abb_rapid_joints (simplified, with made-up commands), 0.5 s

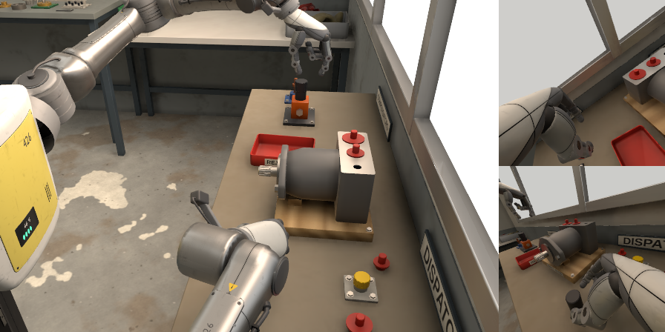R joints 54 62 -48 116 -102 43 -117, 532 -40 50, -19 68 -71, 97 26 0, 26, tips 14 22 134, 17 80 135, 6 47 80, -11 43 71. L joints 94 82 -74 99 91 -66 31, 699 382 225, 0 -1 -100, -99 17 0, 24, tips 14 -23 134, 16 -79 135, 7 -47 80, -11 -43 71. Torso joints 569. Base. Camera 506 -654 595, 3 85 -53, 100 -4 -1
T_ROB_R: MoveAbsJ [54.1,61.6,-47.8,115.9,-101.5,43.2,-117.2], v10, fine, tool0;
T_ROB_R: g_MoveTo 25.8;
T_ROB_R: Set_thumb [13.8,21.5,133.7];
T_ROB_R: Set_index [16.6,79.7,135.4];
T_ROB_R: Set_middle [6.5,47.3,80.4];
T_ROB_R: Set_ring [-11.0,43.1,71.5];
T_ROB_L: MoveAbsJ [94.2,82.1,-74.0,98.8,90.7,-66.1,31.3], v10, fine, tool0;
T_ROB_L: g_MoveTo 23.9;
T_ROB_L: Set_thumb [14.0,-22.6,133.9];
T_ROB_L: Set_index [16.4,-78.8,135.3];
T_ROB_L: Set_middle [6.5,-46.6,80.1];
T_ROB_L: Set_ring [-10.6,-43.2,71.4];
Set_torso [568.9];
Set_base [0.0,0.0,0.0];

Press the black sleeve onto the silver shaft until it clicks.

T_ROB_R: MoveAbsJ [53.9,59.5,-48.7,116.5,-105.9,43.4,-114.0], v50, fine, tool0;
T_ROB_R: g_MoveTo 16.4;
T_ROB_R: Set_thumb [15.1,28.1,134.2];
T_ROB_R: Set_index [16.4,71.9,135.5];
T_ROB_R: Set_middle [6.3,47.6,79.9];
T_ROB_R: Set_ring [-11.0,43.0,71.5];
T_ROB_L: g_MoveTo 23.8;
T_ROB_L: Set_thumb [14.5,-22.6,134.0];
T_ROB_L: Set_index [16.6,-78.3,135.3];
T_ROB_L: Set_middle [6.2,-47.2,79.5];
T_ROB_L: Set_ring [-10.6,-43.2,71.5];
Set_base [-0.2,0.0,0.0];
